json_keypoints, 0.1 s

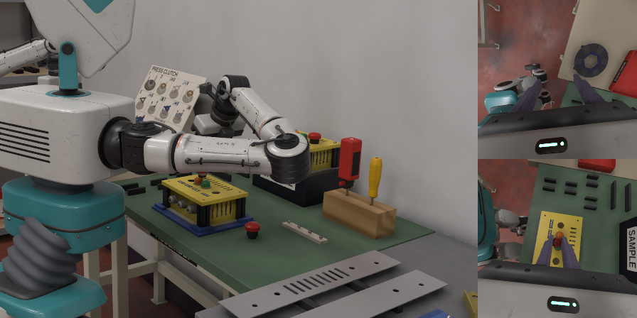R 346 -187 141, 17 46 -87, 93 -37 -1, 21. L 316 299 168, 0 0 -100, 100 4 0, 84. Base. Camera -908 -1059 598, 82 50 -27, 53 -85 3
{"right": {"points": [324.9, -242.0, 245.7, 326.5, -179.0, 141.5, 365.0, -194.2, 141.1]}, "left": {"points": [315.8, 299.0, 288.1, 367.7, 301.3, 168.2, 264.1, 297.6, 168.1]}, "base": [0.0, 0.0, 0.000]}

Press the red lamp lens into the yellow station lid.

{"right": {"points": [346.2, -201.1, 246.4, 358.2, -141.4, 142.4, 378.1, -149.3, 142.4]}, "left": {"points": [315.8, 299.3, 288.0, 367.6, 301.4, 168.0, 264.0, 297.7, 167.9]}}
